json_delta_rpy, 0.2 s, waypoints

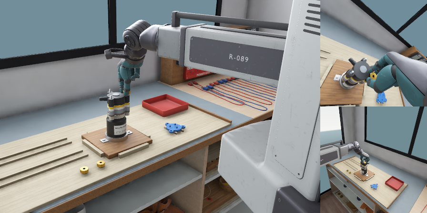R 618 293 199, -1 -2 -100, 100 1 -1, 14, tips 18 32 121, 24 60 122, 6 64 122, -8 29 67, -17 30 58. Base. Camera -399 533 572, 87 -31 -38, -32 -95 3

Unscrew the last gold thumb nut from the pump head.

{"arm": {"position": {"x": -1.1, "y": -3.6, "z": -0.8}, "rotation": {"roll": 0.6, "pitch": 0.0, "yaw": 53.1}, "grip": 0.01, "thumb": {"thumb_x": -5.1, "thumb_y": 13.3, "thumb_z": -4.2}, "index": {"index_x": -0.8, "index_y": -4.5, "index_z": -0.9}, "middle": {"middle_x": -0.1, "middle_y": -6.5, "middle_z": -2.4}, "ring": {"ring_x": 0.0, "ring_y": 0.2, "ring_z": -4.7}, "little": {"little_x": 0.2, "little_y": 1.0, "little_z": -0.6}}, "base": {"forward": 0.0, "left": -0.4, "turn_left": -0.1}}
